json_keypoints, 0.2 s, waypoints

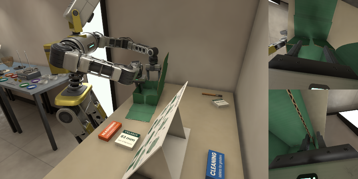R 368 178 46, 9 29 -95, -96 29 0, 24. L 475 249 94, 3 -1 -100, 95 -32 3, 74. Base. Camera 420 -877 548, -8 90 -43, 100 7 -4
{"right": {"points": [356.8, 143.3, 160.5, 389.1, 171.9, 46.3, 346.5, 184.9, 46.2]}, "left": {"points": [470.8, 249.9, 214.0, 519.0, 233.8, 95.6, 430.1, 264.2, 92.6]}, "base": [0.0, 0.0, 0.000]}

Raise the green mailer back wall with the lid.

{"right": {"points": [356.0, 154.3, 162.5, 389.2, 181.9, 48.3, 347.1, 196.3, 48.2]}, "left": {"points": [474.1, 249.5, 200.1, 513.5, 236.9, 79.8, 434.0, 264.3, 80.3]}, "base": [0.1, 0.0, 0.000]}
